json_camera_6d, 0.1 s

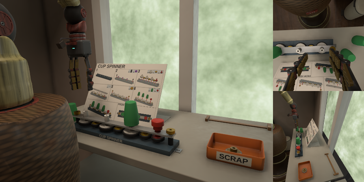R -221 -24 813, 5 98 20, -85 -7 53, 68. Camera 338, -4 -98 -21
{"arm": {"position": [-0.221, -0.024, 0.813], "rotation": [-0.531, 0.200, -0.823, -0.846, -0.066, 0.530], "gripper": 0.068}}

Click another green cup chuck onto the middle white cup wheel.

{"arm": {"position": [-0.271, -0.027, 0.839], "rotation": [-0.531, 0.197, -0.824, -0.846, -0.082, 0.526], "gripper": 0.068}}
